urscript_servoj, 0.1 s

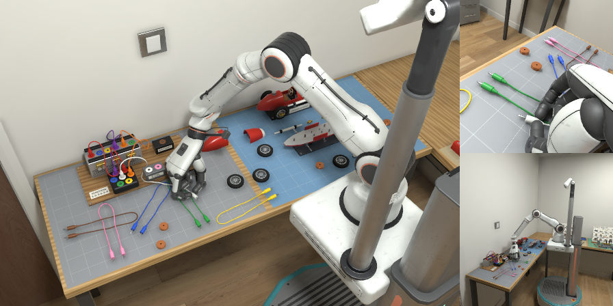R joints -21 53 91 -111 -66 91, 491 325 -1, -30 -4 -95, -12 99 0, 0, tips 25 60 154, 25 86 156, 9 62 95, -14 58 85, -30 58 76. Torso joints 579. Base. Camera -434 764 1269, 58 -36 -73, -54 -84 -1
servoj([-0.3594, 0.9268, 1.5828, -1.9454, -1.1444, 1.5835])
rq_move(255)
set_thumb([0.025, 0.060, 0.154])
set_index([0.025, 0.086, 0.156])
set_middle([0.009, 0.062, 0.095])
set_ring([-0.014, 0.058, 0.085])
set_little([-0.030, 0.058, 0.076])
set_torso([0.579])
set_base([0.000, 0.000, 0.0000])

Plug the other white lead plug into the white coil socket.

servoj([-0.3626, 0.9165, 1.5828, -1.9471, -1.1508, 1.5969])
rq_move(254)
set_thumb([0.026, 0.068, 0.150])
set_index([0.026, 0.078, 0.153])
set_middle([0.009, 0.062, 0.091])
set_ring([-0.015, 0.059, 0.081])
set_little([-0.030, 0.059, 0.073])
set_base([0.000, 0.000, -0.0001])
